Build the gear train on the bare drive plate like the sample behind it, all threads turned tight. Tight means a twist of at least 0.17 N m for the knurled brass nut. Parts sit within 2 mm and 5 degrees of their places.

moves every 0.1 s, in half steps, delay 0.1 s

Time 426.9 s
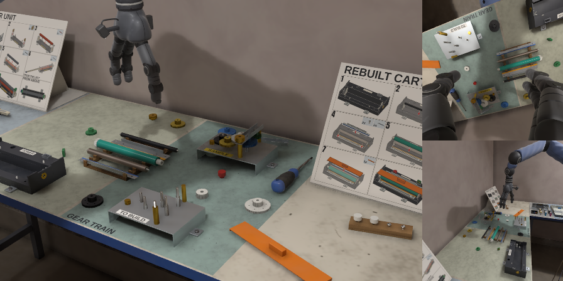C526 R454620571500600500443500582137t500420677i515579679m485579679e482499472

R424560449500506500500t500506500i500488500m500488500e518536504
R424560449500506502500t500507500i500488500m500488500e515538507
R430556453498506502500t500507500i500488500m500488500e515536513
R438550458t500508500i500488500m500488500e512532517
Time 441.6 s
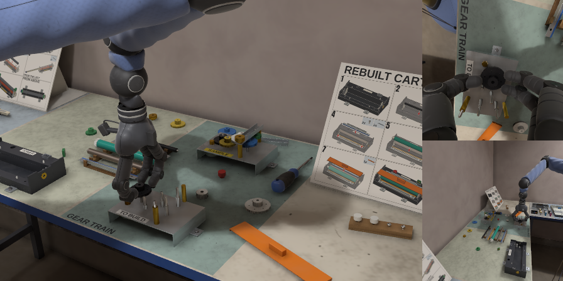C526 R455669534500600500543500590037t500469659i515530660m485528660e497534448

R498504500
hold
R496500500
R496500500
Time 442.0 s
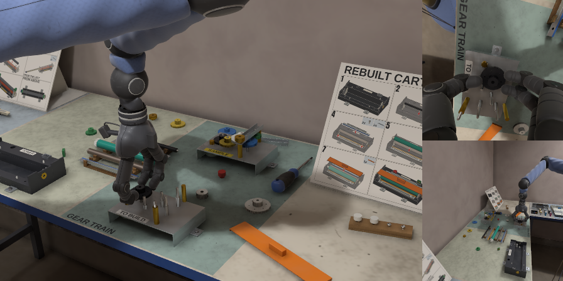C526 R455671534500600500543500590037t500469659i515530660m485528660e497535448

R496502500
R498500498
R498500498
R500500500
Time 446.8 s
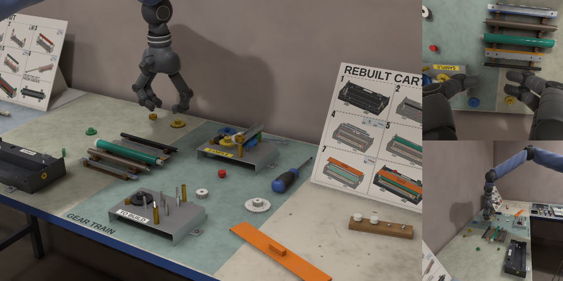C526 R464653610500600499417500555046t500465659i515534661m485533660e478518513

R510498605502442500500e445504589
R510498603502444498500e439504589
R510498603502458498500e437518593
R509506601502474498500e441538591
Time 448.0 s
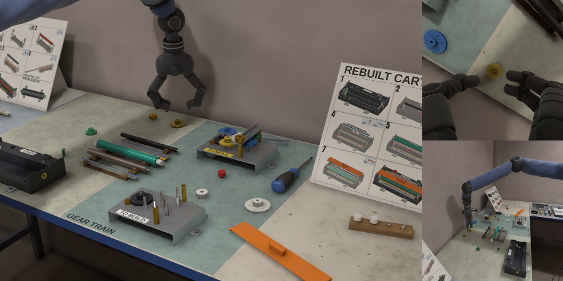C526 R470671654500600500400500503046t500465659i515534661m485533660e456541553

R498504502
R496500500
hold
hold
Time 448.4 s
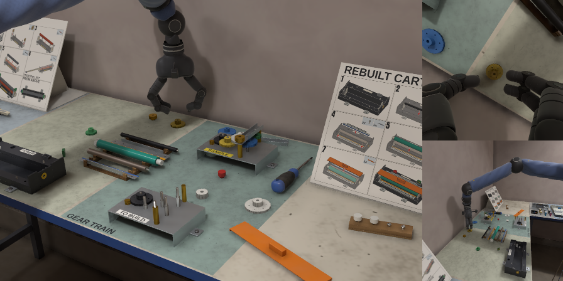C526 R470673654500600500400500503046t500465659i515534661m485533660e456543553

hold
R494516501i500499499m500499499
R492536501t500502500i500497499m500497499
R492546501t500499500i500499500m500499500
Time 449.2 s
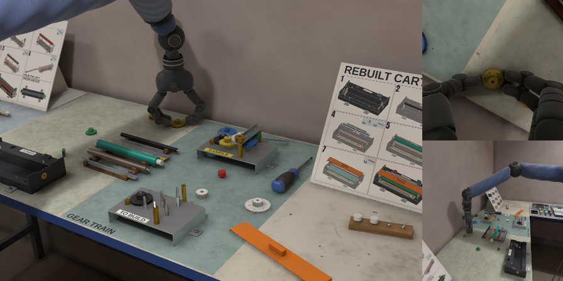C526 R469684655500600499400500503042t500466658i515531660m485531659e456550555

hold
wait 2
Rt500506500i500495500m500495500
hold
Ri500495500
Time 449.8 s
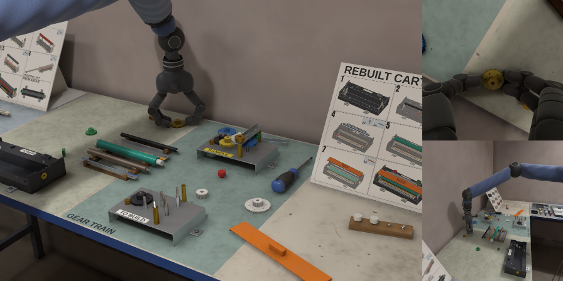C526 R469684655500600500400500503041t500468658i515531660m485531660e456551555

Rt500503500i500495500m500496500
Rt500497500i500500501m500496500
Rm500499500
Rt500502499i500498499m500499499
Rt500507498i500494498m500496499
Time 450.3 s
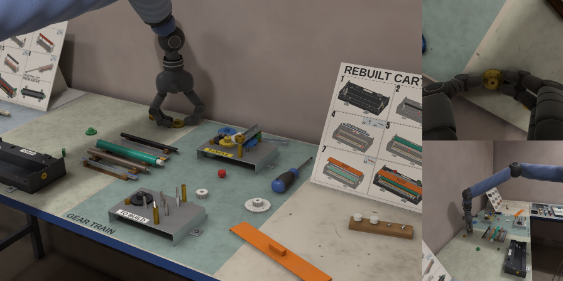C526 R469684655500600500400500503034t500470658i515527661m485525660e456551555

Rt500510497i500492497m500494498
hold
Ri500491496m500492497
hold
Ri500491497
hold
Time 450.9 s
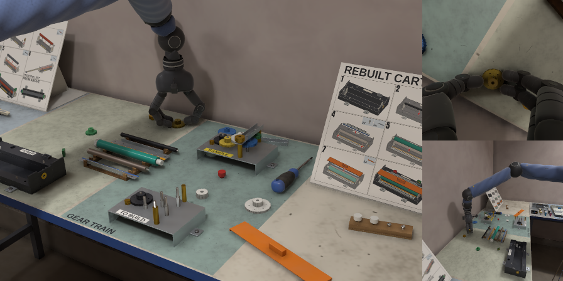C526 R469684655500600500400500503032t500471659i515526661m485526660e456551555

hold
R498480500
R498460500
R498436500
R496420498e497452494
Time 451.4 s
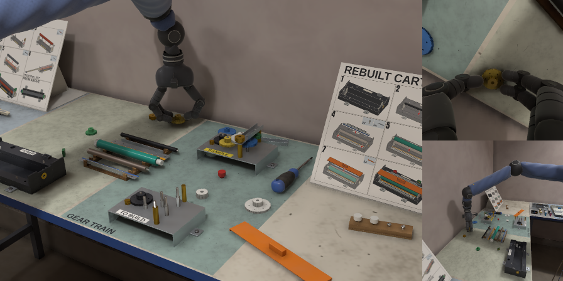C526 R469680655500600500400500503032t500471659i515526661m485525660e456548554

R496406498e495444491
R495402489e497440486
R494416461
R493438429
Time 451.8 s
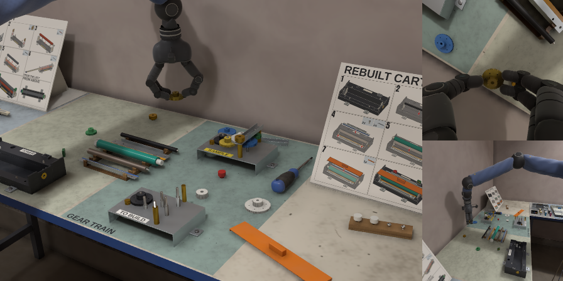C526 R469659653501600500400501503032t500471659i515526661m485525660e457534550

R491466405500496502500
R490488395500490502500
R488498392498484502500
R486500392498478502500e541474424
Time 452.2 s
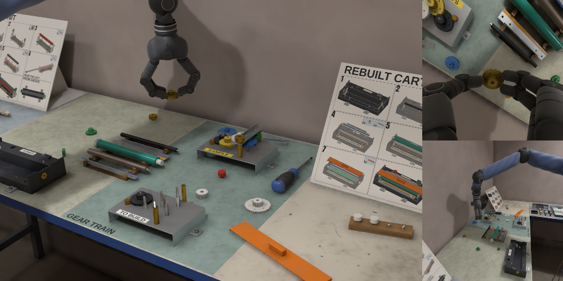C526 R467653632501600501400501498032t500471659i515526661m485525660e468524533

R486500394498478502500
R486500392498478502500
R488498394498476502500
R490500395498478502500
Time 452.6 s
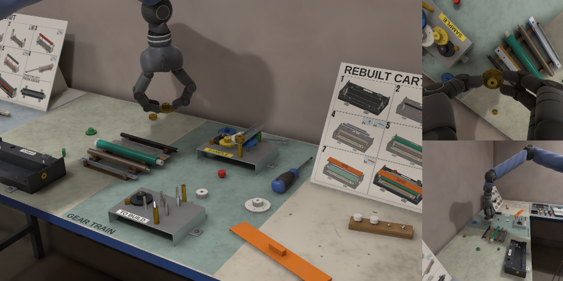C526 R464653609500600501402501481032t500471659i515526661m485525660e477517514

R490500393498478502500e525482422
R488498392498478502500
R486498396498478500500
R488498394498478500500
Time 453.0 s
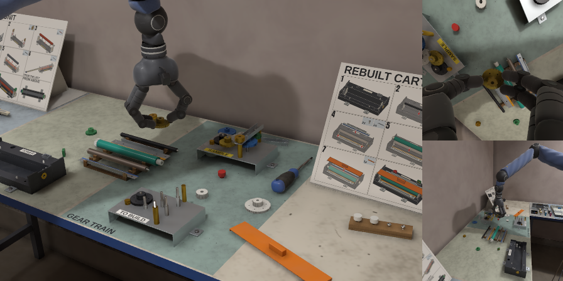C526 R463653589500600501406500466032t500471659i515526661m485525660e483513495

R488498394498478502500e518490415
R488498394498478502500e514488413
R488498394498478500500e521514406
R488498396498476500500e528536396
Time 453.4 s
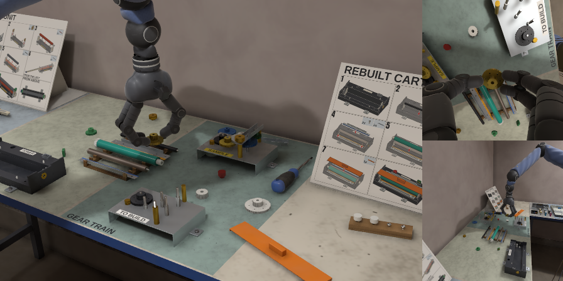C526 R461653565500600501413501451032t500471659i515526661m485525660e487510476

R488498396498476502500e520526397
R487500398498478502500e511518403
R487508402498478500500e516544397
R488516411498480500500t500510495i500493497m500493498e515554405
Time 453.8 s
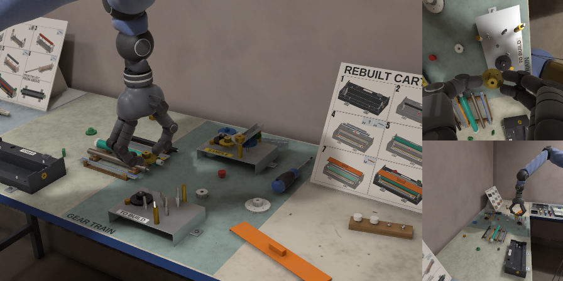C526 R458653540500600501424501435032t500471659i515526661m485525660e491514453

R492534435498484500500
R494546461498488500500e516556461
R496546484e518568478
R496538496e515554487
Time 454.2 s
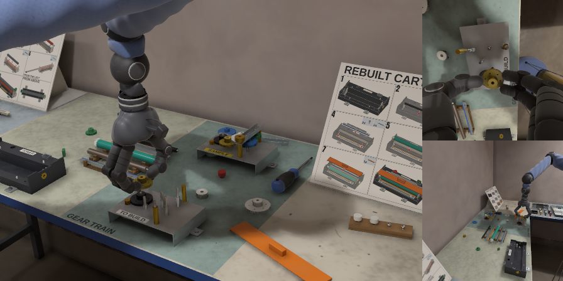C526 R457662527500600500432500427032t500471659i515526661m485525660e494526439

R496524500e508528497
R496512502e504514496
Re503508494
hold
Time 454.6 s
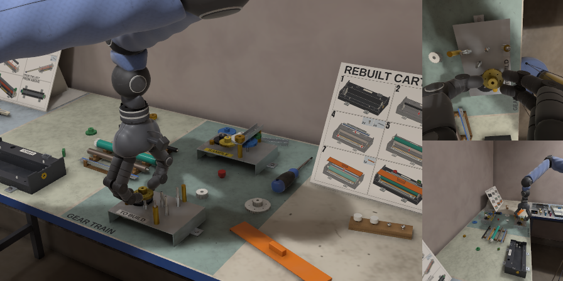C526 R457667526500600500432500427032t500471659i515526661m485525660e496533439

hold
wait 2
R498500502
R500504504
R501506506
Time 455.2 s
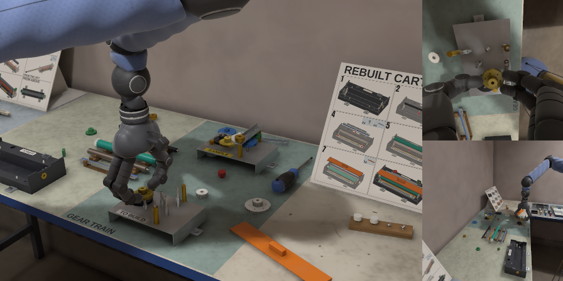C526 R457667527500600500432500427032t500471659i515526661m485525660e496534439

R500504504
R498502500
R498502500
hold
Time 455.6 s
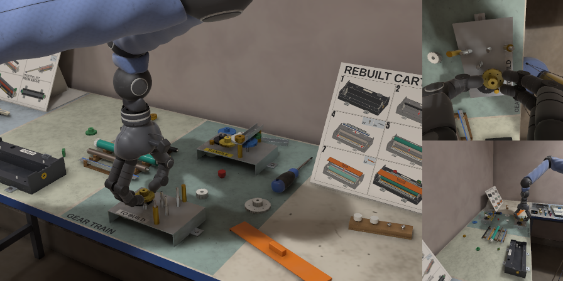C526 R457669527500600500432500427032t500471659i515526661m485525661e496535440

R498500502
R496500502
R496500502
R496500500
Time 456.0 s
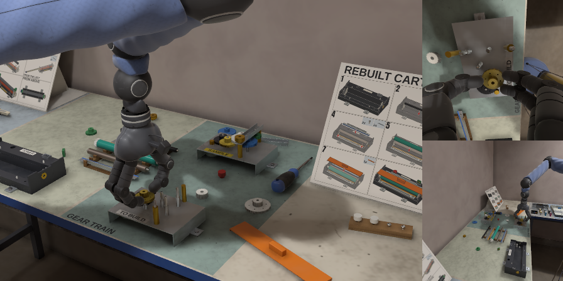C526 R457669527500600500432500427032t500471659i515526661m485526661e496535440

R496500500
R498500498
R498500500
R498502500
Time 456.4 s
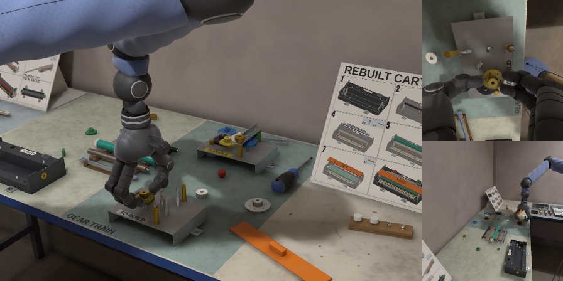C526 R457670527500600500432500427032t500471659i515526661m485525661e497536440

R500502502
hold
R498500500
R496500500
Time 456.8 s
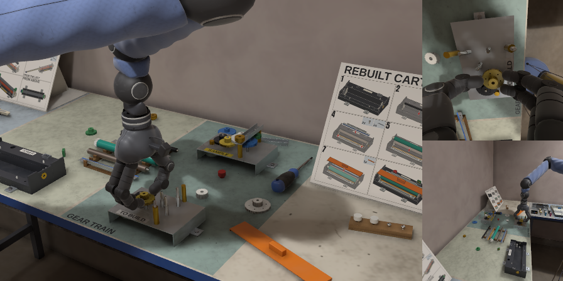C526 R458671527500600500432500427032t500472659i515527661m485526661e497536440

hold
hold
hold
R498500502
R498502502
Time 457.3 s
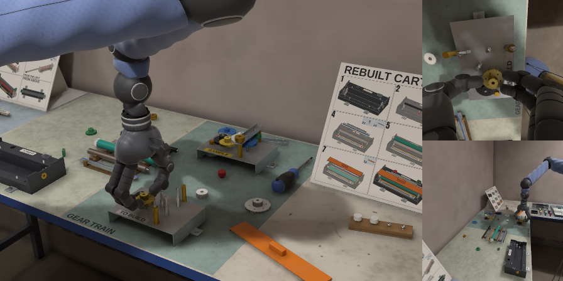C526 R457671527500600500432500427032t500472659i515527661m485526661e497536440

R496504500
R496504500
R498504500
R498504502
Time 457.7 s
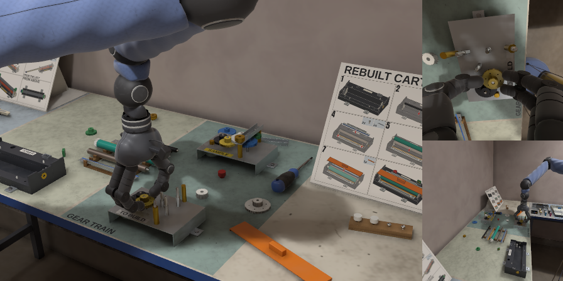C526 R457672527500600500432500427032t500472659i515527661m485526661e497537441

hold
hold
R496498500
hold
Rt500507497i500494497m500495497
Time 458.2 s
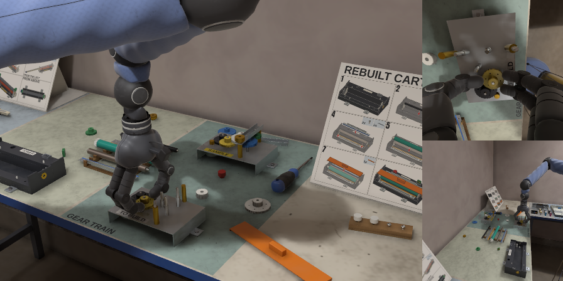C526 R457673527500600500432500427032t500472659i515527661m485526661e497538441

Rt500502499i500498499m500498499
Rt500499500i500501500m500501500
Rt500498500i500503500m500502500
Rt500496500i500504500m500504500
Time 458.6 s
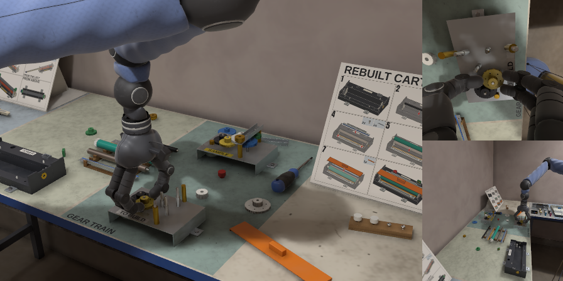C526 R457673527500600500432500427033t500471659i515527661m485526660e497538441

Rt500494500i500506500m500507500
R498494500t500492502i500508502m500509502
R498476500i500506502
R498454500t500497502
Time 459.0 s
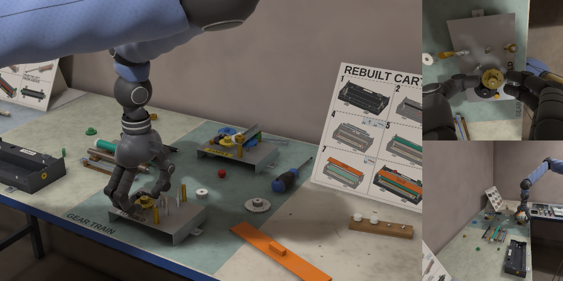C526 R457673527500600500432500427045t500465659i515533661m485533661e497538441

R500432502502502500500
R508420503500508500500e487456467
R538428506500524500500e485464468
R567448514500544500500e489478471
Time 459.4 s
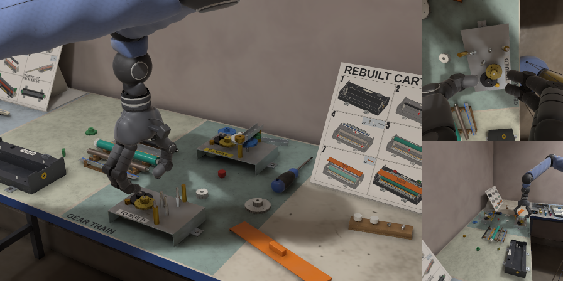C526 R460658527500600501428501430052t500462661i515536663m485536662e495530436

R585472518500558502500
R593488519500564500500
R595496517500566500500
R595496519500566498500e502508500
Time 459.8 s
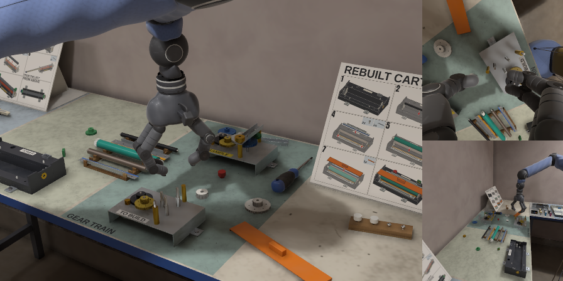C526 R479653531499600501405500468052t500462661i515536663m485536662e494528431

R593496519498564498500
R593496519498564498500
R597500517500566498500
R595504517500566498500
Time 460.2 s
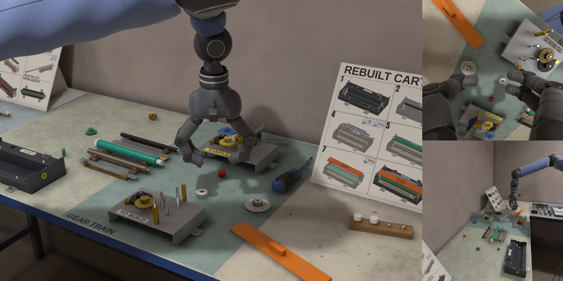C526 R500653534499600500401499517052t500462661i515536663m485536662e494530433

R585518516500560498500e508520521
R571534515500550496500
R543552510500530496500
R516564505500512498500
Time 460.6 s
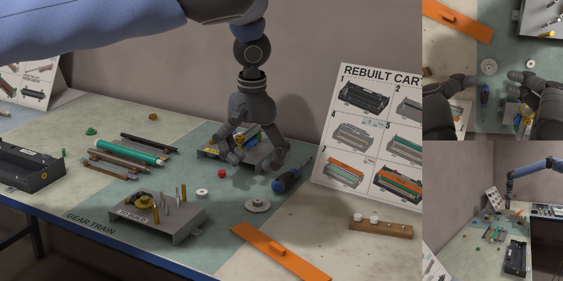C526 R517657537499600500416499554052t500462661i515536663m485536662e496535437

R502558502
R496544502
R496530500e503518506
R496518500e502510502
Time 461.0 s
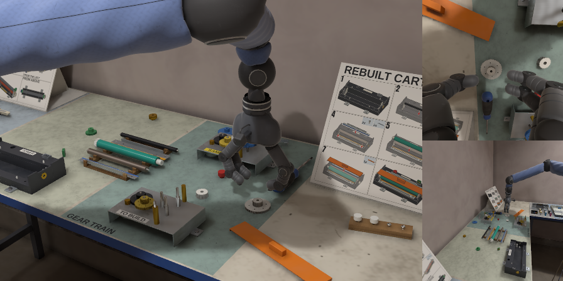C526 R520670537499600500419499558052t500462661i515536663m485536662e498542440

hold
hold
hold
hold
R498516498
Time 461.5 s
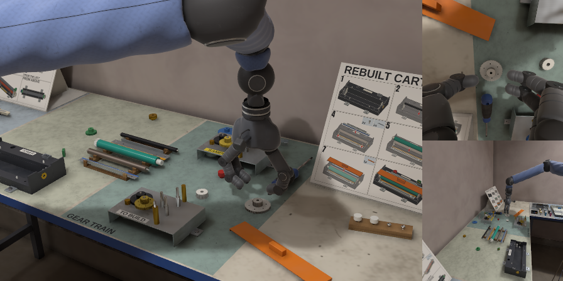C526 R519673537500600500419500558052t500462661i515536663m485536662e498543440

R502534496
R502542496
R500536500
R496528500
